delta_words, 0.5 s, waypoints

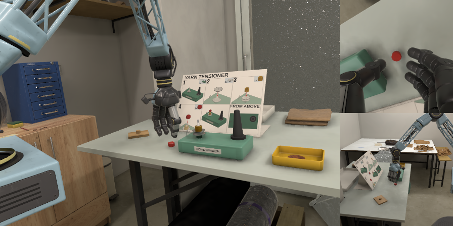R -26 252 947, 1 100 0, -47 0 88, 42, tips 0 -34 176, 30 31 178, 0 32 178, -30 31 178. Camera 321, -2 19 98, 99 10 0

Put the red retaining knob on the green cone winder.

R right 1 down 35 tipaway 0 close 4t500503500i500497500m500498500r500497500
